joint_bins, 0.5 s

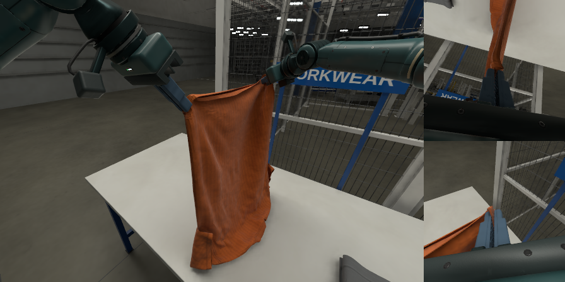R joints 125 24 -129 55 119 -25 173, 763 -198 1371, 88 26 -40, 38 -89 27, 3. L joints 110 38 -65 105 101 -85 35, 439 57 1369, 40 -49 -77, 67 74 -11, 3. Torso joints 500. Base. Head 0 28. Camera 120 0 1456, 88 0 -47, 0 -100 0

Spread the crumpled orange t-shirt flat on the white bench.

110 108 130 105 125 126 128 2 110 143 126 131 124 134 110 1 128 128 128 128 128 128
